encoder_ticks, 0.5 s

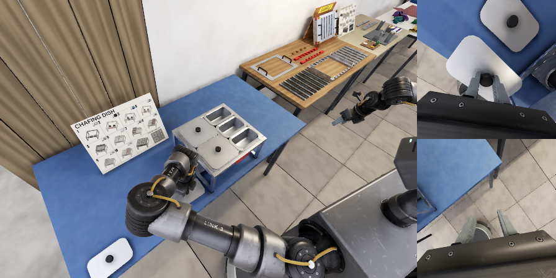R joints 140 67 -125 130 -81 5 -21, 436 -440 303, 30 -5 -95, -17 -98 0, 48. L joints 104 53 -122 108 -68 2 4, 474 392 123, 0 0 -100, 65 -76 1, 27. Torso joints 745. Base. Camera 119 509 987, 54 -31 -78, -42 -90 7
3641,2813,624,3524,1124,2102,1804,48,3231,2649,665,3281,1276,2068,2093,27,745,0,0,2048

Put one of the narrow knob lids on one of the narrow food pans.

3643,2813,624,3524,1122,2104,1804,48,3273,2652,672,3295,1242,2100,2103,13,743,0,0,2048
